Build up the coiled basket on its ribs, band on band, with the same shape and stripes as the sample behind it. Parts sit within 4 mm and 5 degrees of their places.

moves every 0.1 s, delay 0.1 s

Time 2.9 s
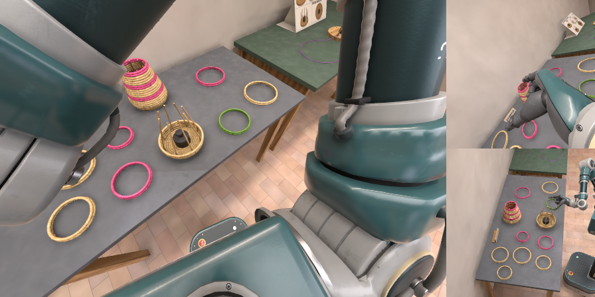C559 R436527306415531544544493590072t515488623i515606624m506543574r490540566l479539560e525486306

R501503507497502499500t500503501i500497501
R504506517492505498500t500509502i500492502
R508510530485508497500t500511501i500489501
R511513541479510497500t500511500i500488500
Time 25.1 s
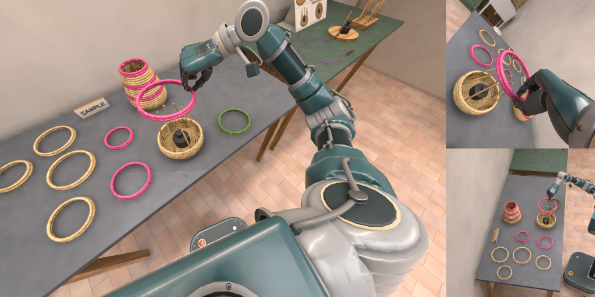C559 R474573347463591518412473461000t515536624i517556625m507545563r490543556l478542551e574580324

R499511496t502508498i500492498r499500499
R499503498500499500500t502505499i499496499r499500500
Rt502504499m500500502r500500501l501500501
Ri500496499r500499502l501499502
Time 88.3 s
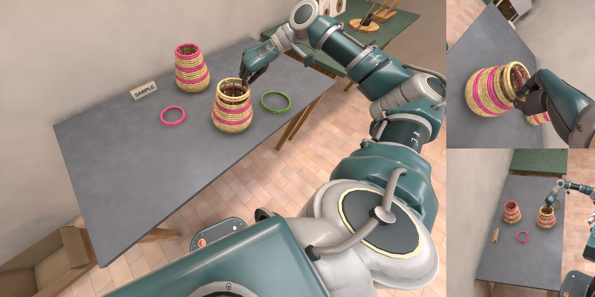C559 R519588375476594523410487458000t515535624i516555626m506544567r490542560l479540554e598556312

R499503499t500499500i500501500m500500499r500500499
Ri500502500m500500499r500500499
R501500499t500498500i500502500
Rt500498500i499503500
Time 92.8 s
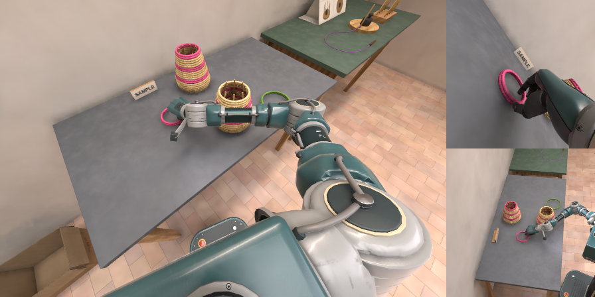C559 R450626366488591540423466553010t515529624i515565626m507543574r491540566l479539559e559584328

R502503497t500504500i500494500
R502502497t500505500i501494500
R501501498t500505500i501494500
Rt500505500i501493500
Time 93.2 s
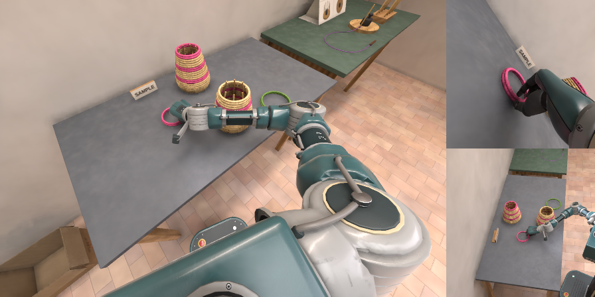C559 R451628365488591540423466553002t515534625i516558626m507543574r491540566l479539559e560586327

Rt500503499i500495498
Rt501507497i502491496m500500498r499500498l500500498
Rm500500497r500500497
Rt501510497i501491497m500500497l500500497
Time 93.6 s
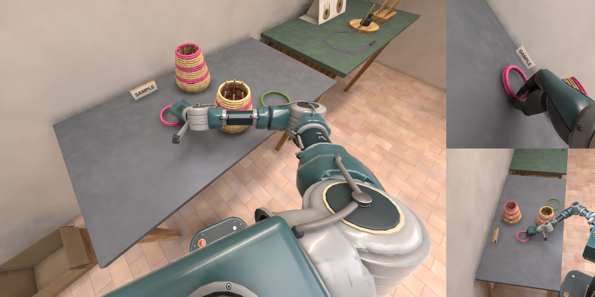C559 R451628365488591540423466553000t515535624i516555625m507543573r490540565l479539558e560586327

R499498499i501492498m500500497r500500497
R499490499m500500497r500500497l501501498
R500479499t501507499i501494499m500500497l501501498e502487505
R505466499501496499500t501506499i500495499m500500497r500501498l500501498e509476507
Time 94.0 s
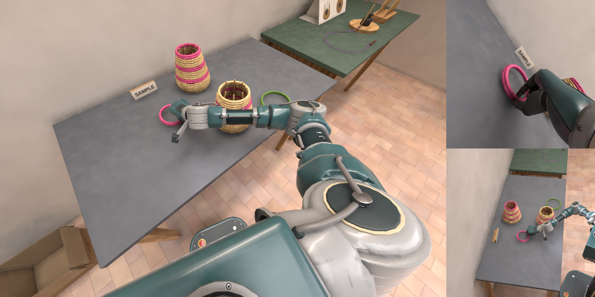C559 R451625365488591540423466553000t515535624i517555626m507543569r490540561l479540556e560585328

R511456500500492499500m500501498e519469505
R517450501500488499500m500501500e527463502
R521447502500485499500r499500500e530457499
R522447502499484499500i501494498
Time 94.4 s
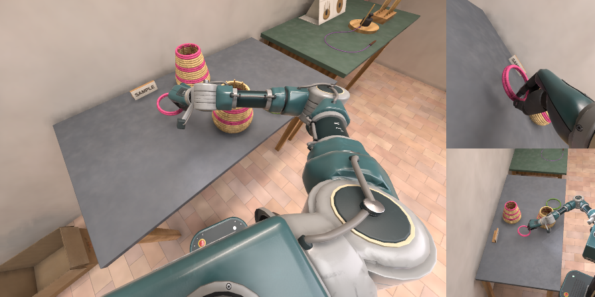C559 R456607365484591539416467542000t515535625i516556626m507544567r490541560l479540554e567573330

R522446503499484499500t501507498i501493498
R522447503499483499500t501508497i501492497m500500499r500501500
R523447503499483499500t501509497m500500498r500501499l500500499
R527449504499483499500t502509497r500501498
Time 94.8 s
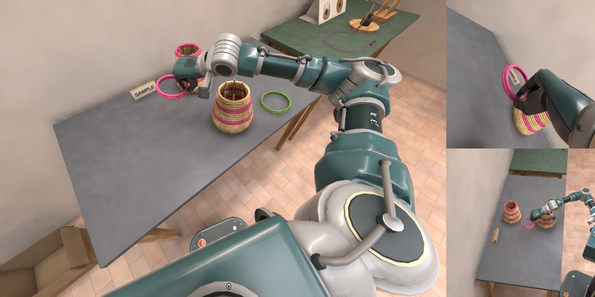C559 R466584367477591534407468521000t515535625i516555626m507544567r490541560l478540554e578556327

R531452504500482499500m500500498r500501498l500501498
R538460505500482498500
R545470505499481498500
R551485506499482499500
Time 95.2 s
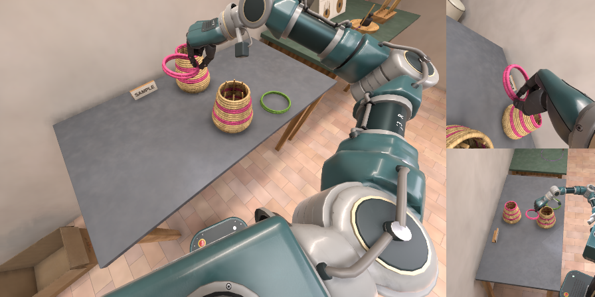C559 R480566369471592527405470496000t515535624i516555626m507544565r490542558l478541552e586550322

R554500506499483499500
R552511506499485498500
R548518506499486498500
R543522505499487498500
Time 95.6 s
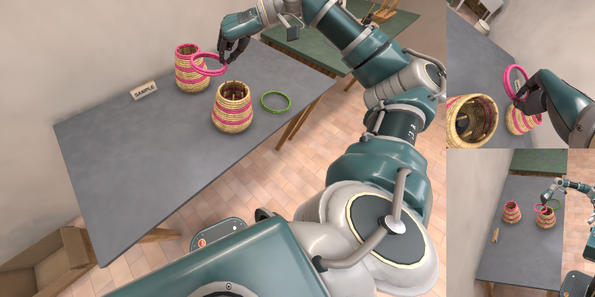C559 R502566372466592519408471474000t516535624i516555626m507544565r490542557l478541552e593552317

R539524504499488498500e507504493
R531521503499491498500
R522515502500494499500
R511508500500497499500
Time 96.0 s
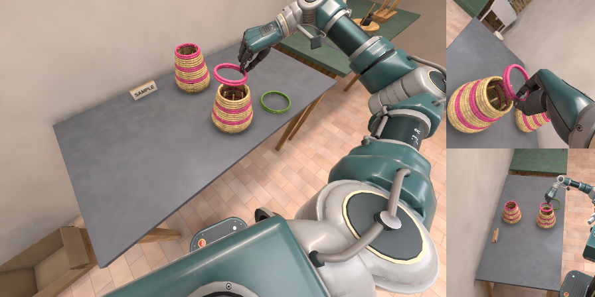C559 R517574374464592513413472460000t516535624i516555626m507544565r490542557l478541552e596554314

hold
hold
hold
R499501498501501498500
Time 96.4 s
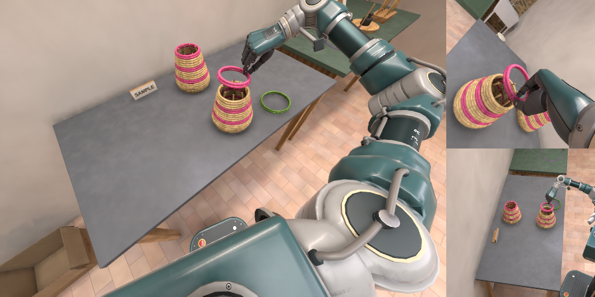C559 R518576375464593513413472459000t516535624i516555626m507544565r490542557l478541552e596555313

R499503498501503496500
R499505497502505494500
R499506496503506493500
R499506496503506493500
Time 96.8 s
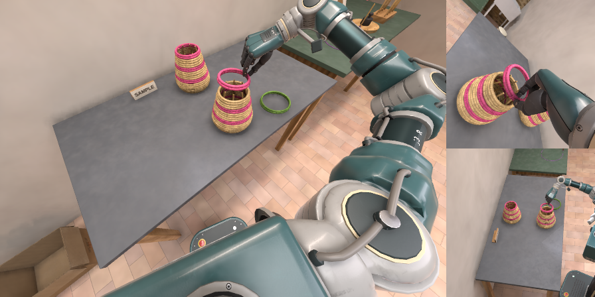C559 R519578374471594517410479463000t516535624i516555626m507544565r490542557l478541552e597554313

R498507497503506494500
R498509497502504495500
R499511498502503496500
R500511498
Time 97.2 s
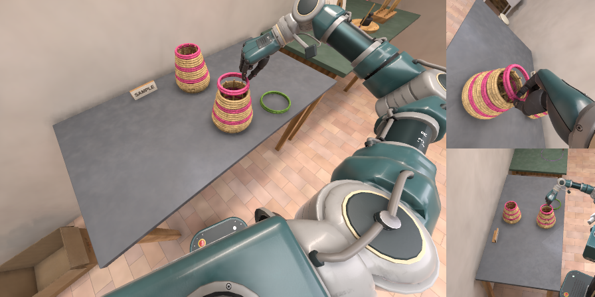C559 R518582374481596522406488469000t516535624i516555626m507544565r490542557l478541552e599554311

R500510498t501506498i501494498m500500499
R500507498t500502499i500498499m500500499
R499503499t500499500i500501500m500500501
R500501499t500499500m500500501
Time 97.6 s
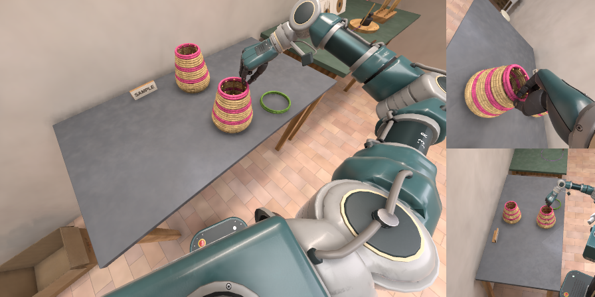C559 R519586374482596523405489470001t515534624i516556626m507544564r490542557l478541552e599555310

R501500499t500498500i500502500
Rt500498500i499502500
Rt500495500i499508500m500500501r500499501l500499501
Rt500496500m500498504r500500503l500499504
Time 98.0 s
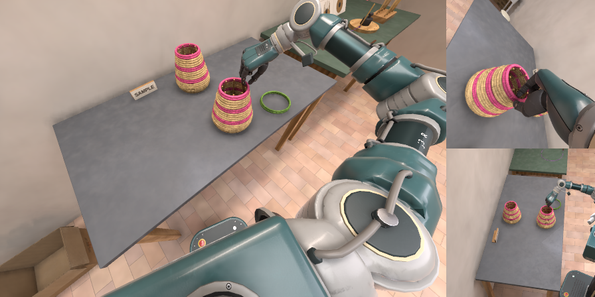C559 R519586374482596523405489470004t515532624i516558626m507544565r490542557l478541552e600555310

Rt500498500i499505500m500499504r500500504
R499498499r500499503l500500503
R500492499m499500502r500500502
R504485500m499500502r500500502l500500502
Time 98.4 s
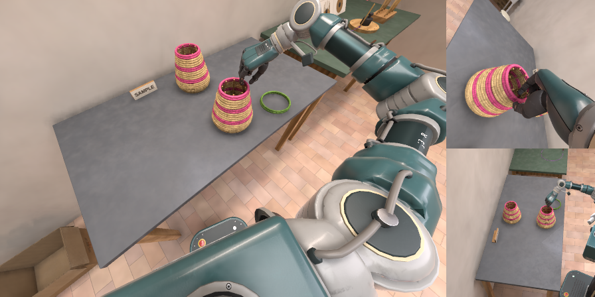C559 R519585374482596523405489470010t515529624i515564626m507543569r490541562l478540556e600555310

R514480504r500500502
R525478508m500500502r500500502
R536480511m500500502r500500502l501500501
R542482513t500498500i500502499m500500502
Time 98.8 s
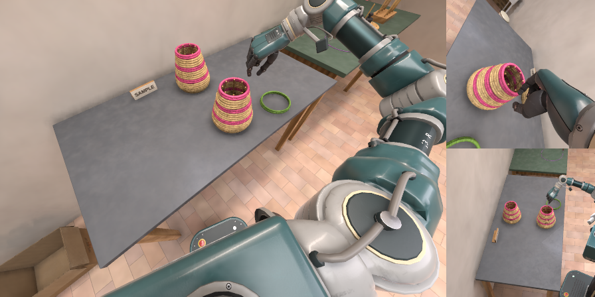C559 R527577377482596523405489470009t515529624i515564626m506543572r490541564l478540558e600553310

R545485514t500493500i500507499m500500502r500499501e501494500
R543488513t500487500i500513500m500501502r500499501l500499501e500494501
R533492510t500487500i500513500e498496504
R522494506e496499504
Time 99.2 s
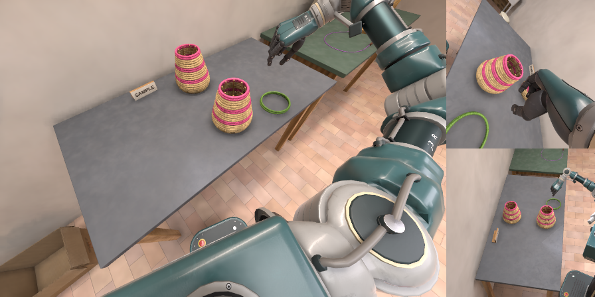C559 R545572383481596523405489470023t515520625i515574625m506543574r490541565l478540559e600552309

R510496502e496499503
R502498500l501500500e498500502
Re498500501
hold
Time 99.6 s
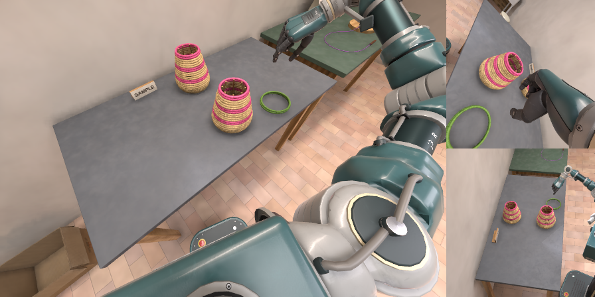C559 R549571385482596523405489470032t515514624i515579625m506544574r490541566l479539559e600551310

hold
hold
hold
hold
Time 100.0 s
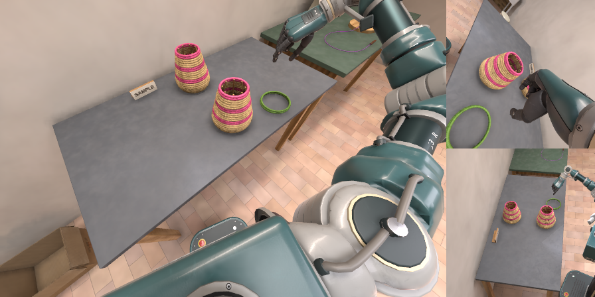C559 R549571385482596523405489470033t515514624i515579625m506544574r490541566l479539559e600551310

hold
hold
hold
hold
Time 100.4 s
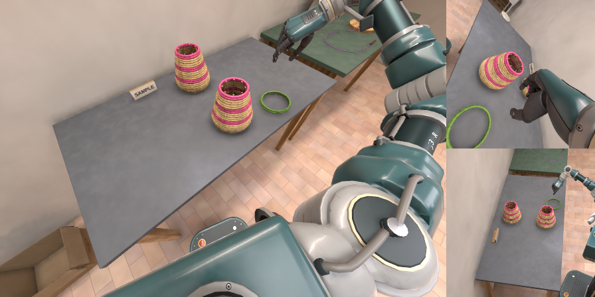C559 R549571385482596523405489470033t515514624i515579625m506544574r490541566l479539559e600551310

done
